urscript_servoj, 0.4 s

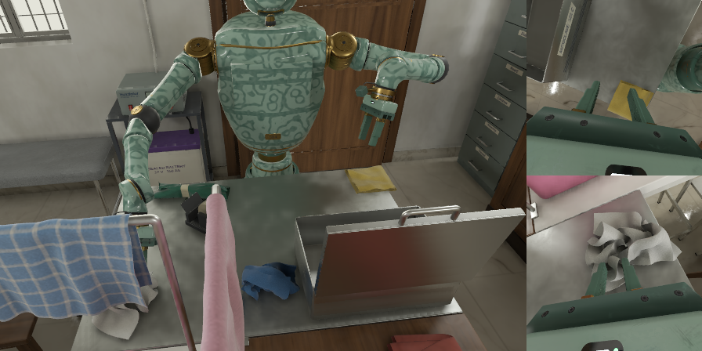R joints 73 35 -68 50 67 -50 38, 740 -376 43, 64 -5 -76, -7 -100 0, 27. L joints 58 76 -37 135 120 -102 9, 399 276 208, 26 -25 -93, -95 -24 -20, 50. Torso joints 291. Base. Camera 1332 -43 769, -81 0 -59, 2 100 -3
servoj([1.2710, 0.6192, -1.1946, 0.8795, 1.1764, -0.8695, 0.6603]) # right
rq_move(191) # right
servoj([1.0056, 1.3256, -0.6454, 2.3636, 2.0890, -1.7734, 0.1548]) # left
rq_move(139) # left
set_torso([0.291])
set_base([0.000, 0.000, 0.0000])

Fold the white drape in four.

servoj([1.2679, 0.6223, -1.1938, 0.8849, 1.1695, -0.8635, 0.6631]) # right
rq_move(216) # right
set_base([0.000, 0.000, -0.0002])
